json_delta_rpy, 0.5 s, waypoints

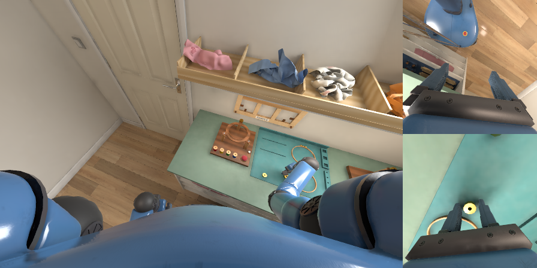R 350 -561 844, 0 0 -100, 92 40 0, 41. L 161 212 946, 0 0 -100, 0 100 0, 94. Base. Camera 100 0 1735, 55 0 -84, 0 -100 0

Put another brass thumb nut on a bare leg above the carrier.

{"right": {"position": {"x": 0.1, "y": 0.4, "z": 0.0}, "rotation": {"roll": -0.1, "pitch": 0.0, "yaw": 0.0}, "grip": 0.19}, "left": {"position": {"x": -0.1, "y": 0.2, "z": 0.0}}, "base": {"forward": 0.0, "left": 0.1, "turn_left": 0.0}}
